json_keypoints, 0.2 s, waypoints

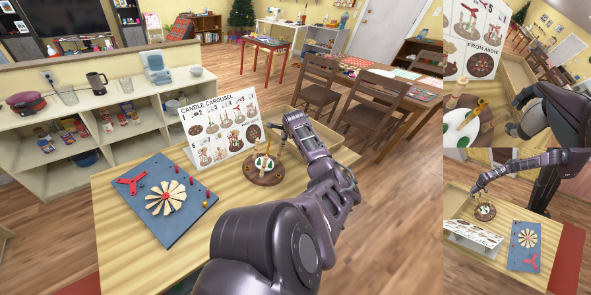R 77 -742 180, -1 -2 -100, 1 -100 2, 30, tips 12 18 104, 20 61 105, 6 61 105, -8 34 55, -18 32 50. Base. Head -66 42. Camera 82 -81 693, 30 -68 -67, -92 -40 0
{"arm": {"points": [77.3, -738.9, 299.8, 76.4, -716.5, 179.2, 76.9, -766.9, 180.4], "thumb": [11.9, 17.7, 104.0], "index": [19.8, 60.5, 105.1], "middle": [5.6, 61.0, 105.1], "ring": [-7.9, 33.7, 54.8], "little": [-18.0, 32.4, 49.7]}, "base": [0.0, 0.0, 0.000], "head": [-1.159, 0.737]}

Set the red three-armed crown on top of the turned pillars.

{"arm": {"points": [76.8, -738.8, 339.8, 76.3, -709.6, 219.1, 76.9, -773.8, 220.6], "thumb": [12.9, 10.8, 104.0], "index": [19.8, 67.5, 105.1], "middle": [5.5, 68.0, 105.1], "ring": [-7.9, 33.7, 54.3], "little": [-17.7, 32.3, 48.6]}, "base": [-0.2, -0.2, 0.000], "head": [-1.156, 0.737]}
